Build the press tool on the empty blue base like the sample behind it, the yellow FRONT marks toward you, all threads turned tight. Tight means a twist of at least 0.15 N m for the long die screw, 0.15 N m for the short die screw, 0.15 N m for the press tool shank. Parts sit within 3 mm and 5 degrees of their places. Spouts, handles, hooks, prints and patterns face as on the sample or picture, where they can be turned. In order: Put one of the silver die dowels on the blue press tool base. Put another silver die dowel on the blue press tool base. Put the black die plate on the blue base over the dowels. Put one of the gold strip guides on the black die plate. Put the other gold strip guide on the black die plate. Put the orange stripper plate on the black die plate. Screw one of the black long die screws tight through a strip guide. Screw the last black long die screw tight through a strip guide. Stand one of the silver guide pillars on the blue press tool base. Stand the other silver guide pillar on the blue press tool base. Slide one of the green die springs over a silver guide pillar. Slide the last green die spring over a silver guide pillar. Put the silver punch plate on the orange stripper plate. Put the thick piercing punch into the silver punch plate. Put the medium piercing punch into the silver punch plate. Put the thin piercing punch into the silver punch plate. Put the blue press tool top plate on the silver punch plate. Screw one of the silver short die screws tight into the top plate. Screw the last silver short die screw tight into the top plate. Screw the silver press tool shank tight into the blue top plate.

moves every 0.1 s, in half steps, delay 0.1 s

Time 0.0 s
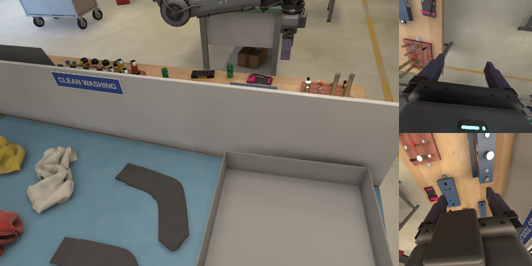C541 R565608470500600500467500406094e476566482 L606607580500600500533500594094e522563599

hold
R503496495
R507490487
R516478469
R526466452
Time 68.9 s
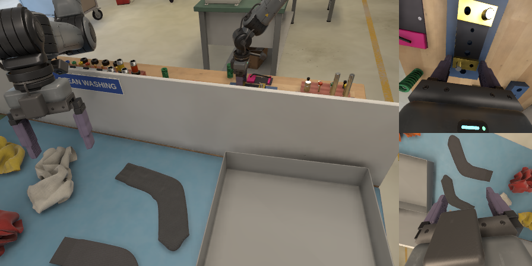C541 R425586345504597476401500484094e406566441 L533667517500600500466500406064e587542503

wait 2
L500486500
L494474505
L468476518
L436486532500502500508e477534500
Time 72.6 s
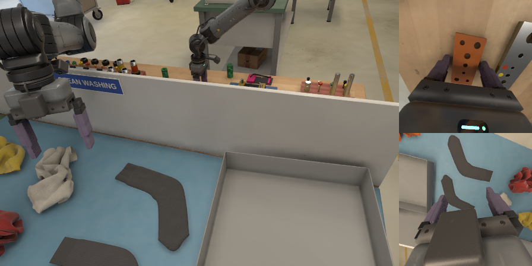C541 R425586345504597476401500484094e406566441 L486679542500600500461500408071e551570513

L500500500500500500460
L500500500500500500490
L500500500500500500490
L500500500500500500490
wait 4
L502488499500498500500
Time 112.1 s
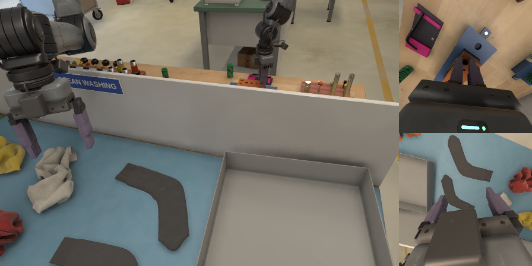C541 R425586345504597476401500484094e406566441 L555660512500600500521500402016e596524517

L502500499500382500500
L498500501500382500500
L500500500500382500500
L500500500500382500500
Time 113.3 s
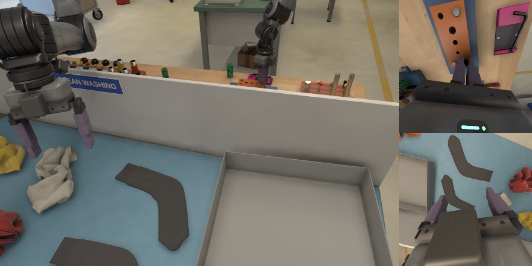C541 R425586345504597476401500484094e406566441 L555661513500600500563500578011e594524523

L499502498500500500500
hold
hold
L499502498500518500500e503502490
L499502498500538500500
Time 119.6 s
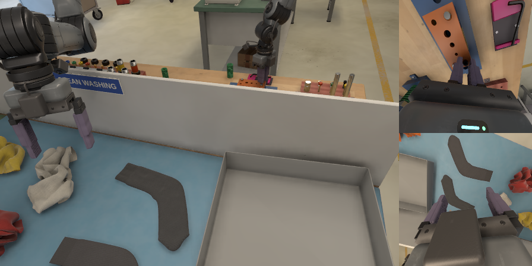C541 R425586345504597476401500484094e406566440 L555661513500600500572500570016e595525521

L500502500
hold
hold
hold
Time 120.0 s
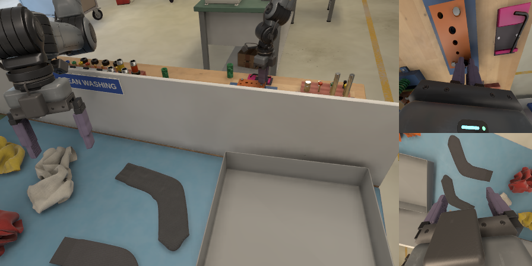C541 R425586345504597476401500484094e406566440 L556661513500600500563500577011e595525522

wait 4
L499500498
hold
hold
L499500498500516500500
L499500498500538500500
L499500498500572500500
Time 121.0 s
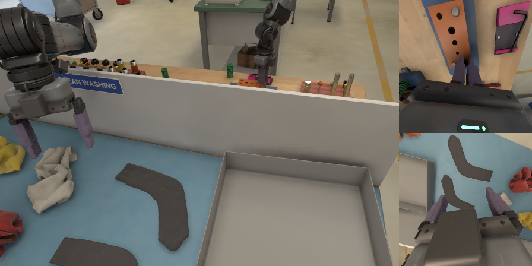C541 R425586345504597476401500484094e406566440 L556661513500600500567500574011e595525522

L499500498500600500500
L499500498500610500500
L499500498500614500500
L499500498500614500500
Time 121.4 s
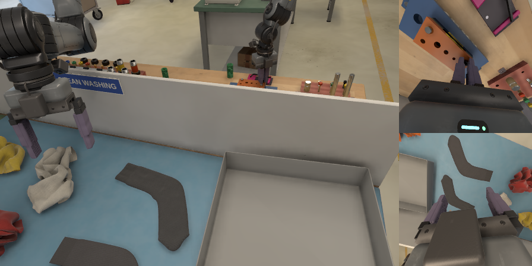C541 R425586345504597476401500484094e406566440 L555661513500600500599500516011e595525520

L499500498500614500500e504500482
L499500498500614500500
L499500498500616500500
L499500498500614500500
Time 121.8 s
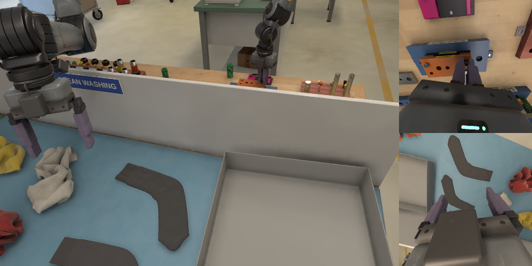C541 R425586345504597476401500484094e406566441 L555661513500600500575500434011e595525517

L499500498500614500500
L499500498500614500500
L499500498500614500500
L500500497500616500500
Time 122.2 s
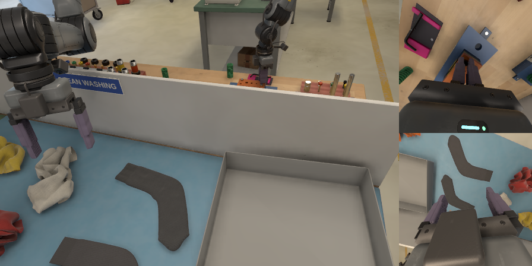C541 R425586345504597476401500484094e406566441 L555661513500600500498500400011e596525516

L500500497500616500500
L500500497500614500500
L499500496500614500500
L499500496500614500500
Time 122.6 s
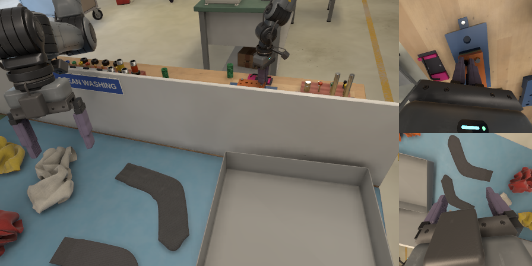C541 R425586345504597476401500484094e406566441 L555661513500600500422500437011e596525514

L499500496500614500500
L499500496500616500500e502500483
L498500497500614500500
L498500497500614500500
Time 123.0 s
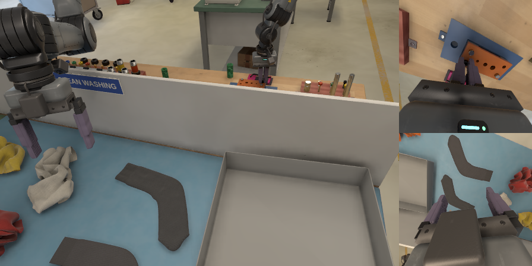C541 R425586345504597476401500484094e406566441 L555662513500600500402500520011e596526511

L498500497498610501510
L498500497500582503506
L498500497501550502500
L498500497500524500500
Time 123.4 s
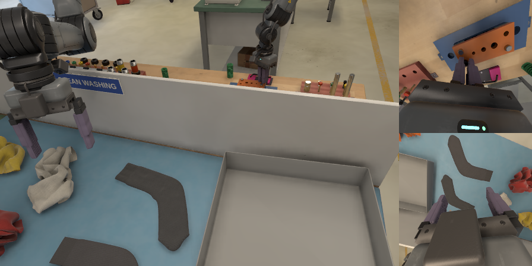C541 R425586345504597476401500484094e406566441 L556662513500600500443500582011e596526509

L499500498500508500500
hold
hold
hold
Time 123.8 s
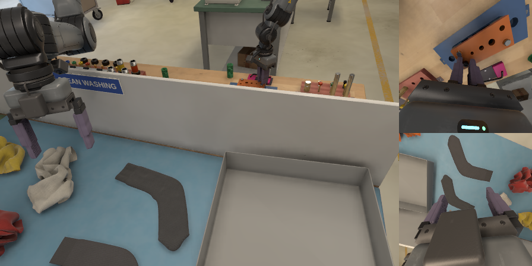C541 R425586345504597476401500484094e406566441 L555662512500600500452500588017e596526509

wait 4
L501500502
hold
L501500502
hold
hold
L500494500500484500500
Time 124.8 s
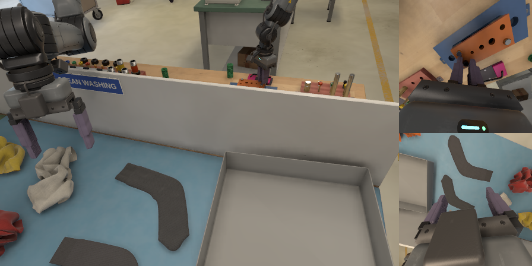C541 R425586345504597476401500484094e406566441 L555662512500600500452500588017e596526509

L500490500500462500500
L500494500500428500500
L499498498500398500500
L500500500500386500500
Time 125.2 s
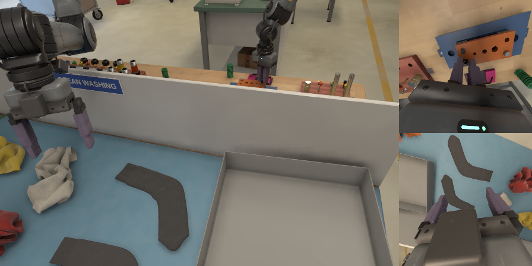C541 R425586345504597476401500484094e406566441 L555660512500600500421500562017e597525510

L502500499499382498500
L500500500500382500500
L500500500500382500500e500500503
L500500500500382500500
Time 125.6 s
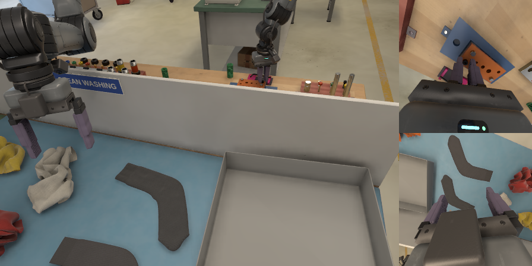C541 R425586345504597476401500484094e406566441 L555660513500600500403500477017e597524513

L499500498500382500500
L501500502500382500500
L501500502500382500500
L500500500500382500500
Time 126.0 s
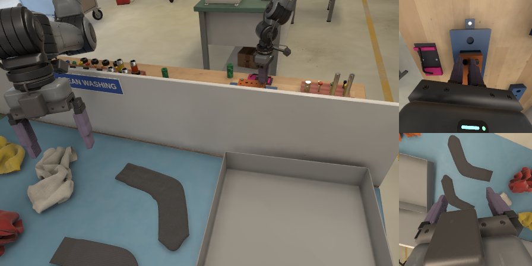C541 R425586345504597476401500484094e406566441 L556660513500600500457500410017e596524514

L499500498502382499500
L500500500500382500500
L500500500500382500500
L501500502500382500500
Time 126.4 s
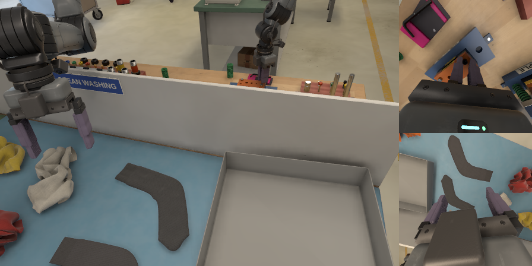C541 R425586345504597476401500484094e406566441 L555660513500600500544500410017e596524517

L499500498500382500500e500500503
L498500501500384500500
L500500500500382500500
L500500500500382500500
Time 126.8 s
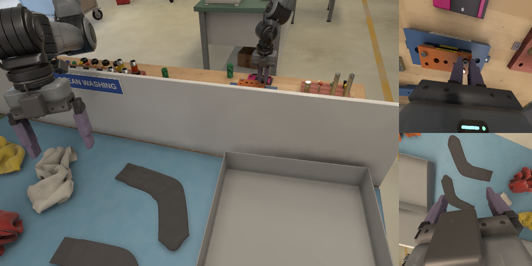C541 R425586345504597476401500484094e406566441 L555660512500600500598500478017e596524518

L500500500500382500500
L500500500500382500500
L500502500500388500500
L500506500500416500500
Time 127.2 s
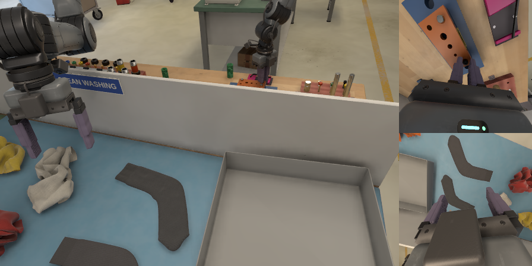C541 R425586345504597476401500484094e406566441 L555660513500600500578500562017e595524520

L500508500500448500484
L500504500500476500500
L500500500500492500500
hold
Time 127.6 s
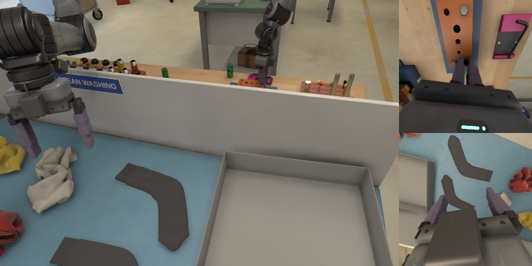C541 R425586345504597476401500484094e406566441 L555661513500600500552500585011e594525522

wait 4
L500500497
hold
hold
L500498497500516500500
L500500497500538500500
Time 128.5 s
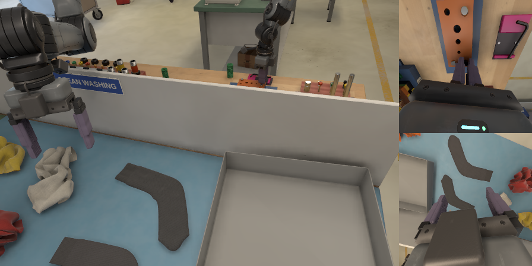C541 R425586345504597476401500484094e406566441 L555661513500600500552500585011e594525522

L500500497500568500500e504498486
L500500497500596500500
L500500497500608500500
L500500497498610501500
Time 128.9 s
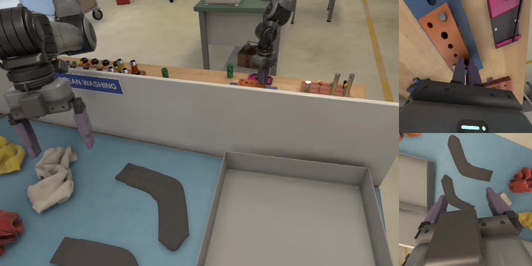C541 R425586345504597476401500484094e406566441 L555661513500600500586500551011e595525520

L500500497498608501500
L500500497500610500500
L500500497500610500500
L500500497500608500500
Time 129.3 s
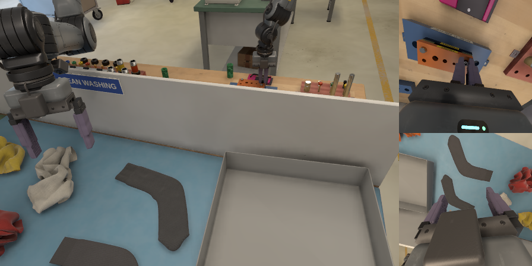C541 R425586345504597476401500484094e406566441 L555662513500600500595500470011e595525518

L500500497500608500500
L500500497500610500500
L500500497500610500500
L500500497500610500500e503500485
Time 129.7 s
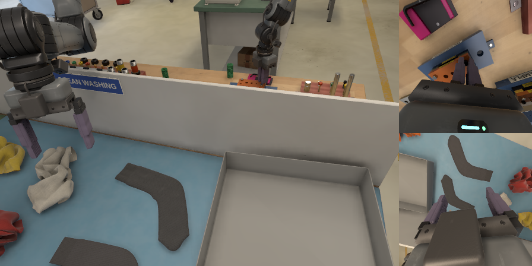C541 R425586345504597476401500484094e406566441 L555662513500600500542500409011e596525517

L500500497500608500500
L500500497500608500500
L500500497500610500500
L500500497500604500500
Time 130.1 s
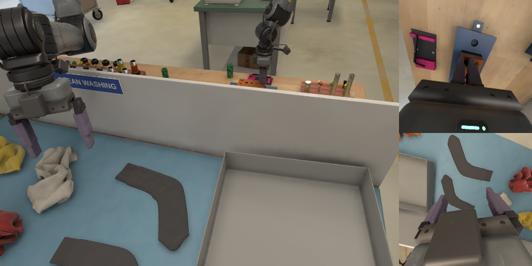C541 R425586345504597476401500484094e406566440 L555662513500600500462500408011e596526514

L500500497500578500500
L500500497500554500500
L500500497500540500500
L500500497500534500500
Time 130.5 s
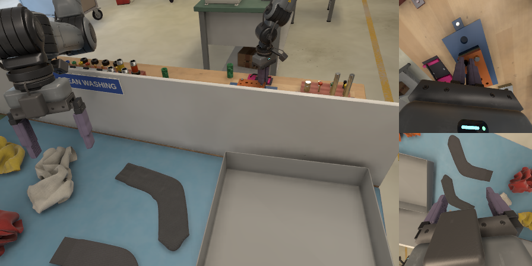C541 R425586345504597476401500484094e406566440 L555662513500600500416500446011e596526513

L500500497500532500500
L500500497500534500500
L500500497500534500500
L500500497500534500500
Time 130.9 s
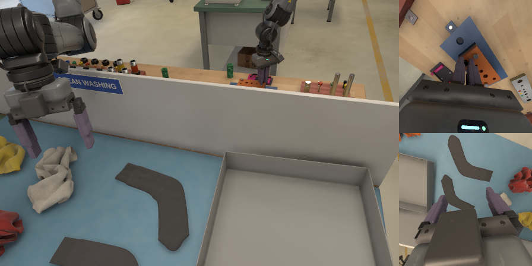C541 R425586345504597476401500484094e406566440 L555662513500600500405500469011e596526512

L500500497498534501500
L500500497498534501500
L500500497500534500500
L500500497500534500500
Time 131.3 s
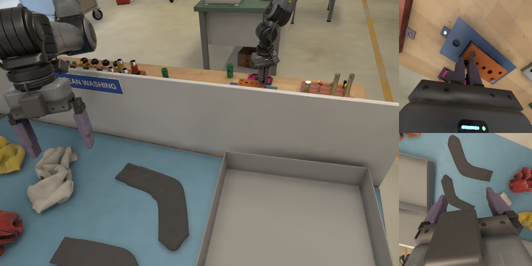C541 R425586345504597476401500484094e406566440 L555662513500600500400500493011e596526512

L500500497500534500500
L500500500500532500500
L500500500500522500500
hold
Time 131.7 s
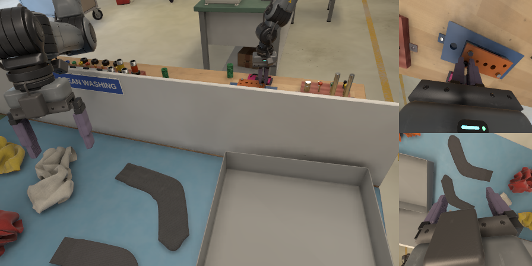C541 R425586345504597476401500484094e406566440 L555662512500600500402500517012e596526511

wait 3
L501500502
hold
L502500503
hold
hold
L502500503500500500510
L502500503500500500505
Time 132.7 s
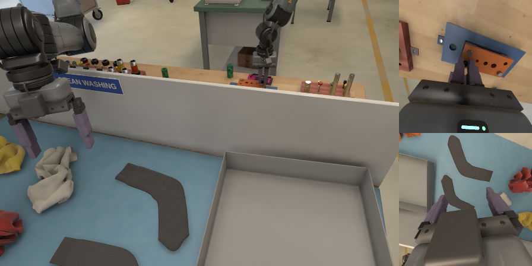C541 R425586345504597476401500484094e406566440 L555662512500600500402500521012e596526511

hold
hold
hold
hold
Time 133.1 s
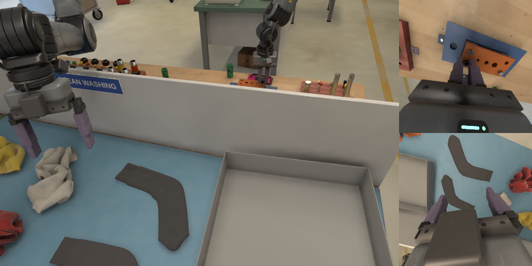C541 R425586345504597476401500484094e406566440 L556662513500600500402500521017e596526511

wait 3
L499500498
Le499502493
L499500498
L499500498
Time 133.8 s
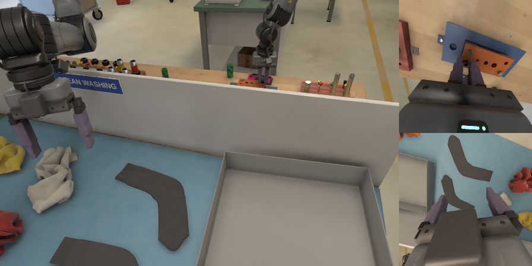C541 R425586345504597476401500484094e406566440 L556662512500600500402500521017e596526510

hold
hold
L503490500
L507480499500496500500
L532478498500480500500
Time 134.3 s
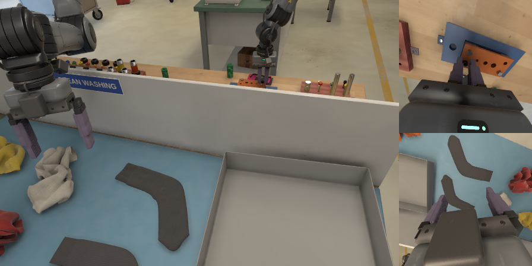C541 R425586345504597476401500484094e406566441 L555661512499600500402499521017e597525510

L556482497500464500508
L579490496500450500500
L590496495500442500500
L598500491500438500500
